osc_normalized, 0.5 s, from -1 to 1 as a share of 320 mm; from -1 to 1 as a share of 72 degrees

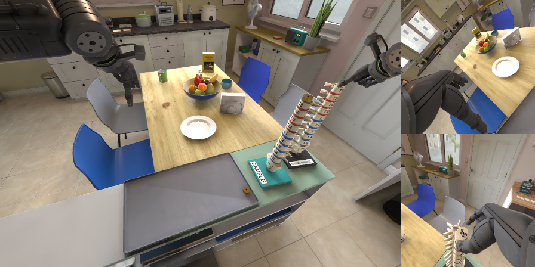R 567 -568 413, 50 21 -84, 39 -92 0, 24, tips 12 14 104, 13 65 105, 5 36 62, -8 35 54, -18 33 48. L 556 119 435, 0 0 -100, -100 0 0, 81, tips 13 10 103, 18 -89 104, 3 -90 105, -11 -90 102, -24 -88 86. Base. Head -8 44. Camera 135 -13 663, 71 -10 -70, -14 -99 0

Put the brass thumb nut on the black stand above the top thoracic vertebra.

[-0.225, 0.076, -0.152, -0.050, 0.069, 0.296, 0.40, 0.000, 0.000, 0.000, 0.000, 0.000, 0.000, 0.000, 0.000, 0.000, 0.000, -0.002, 0.003, -0.001, 0.000, 0.003, 0.000, 0.000, 0.000, 0.000, 0.000, 0.000, -1.00, 0.000, 0.000, 0.000, 0.000, 0.000, 0.000, 0.000, 0.000, 0.000, 0.000, 0.000, 0.000, 0.000, 0.000, 0.000, 0.000, 0.000, 0.000, 0.000, 0.000]
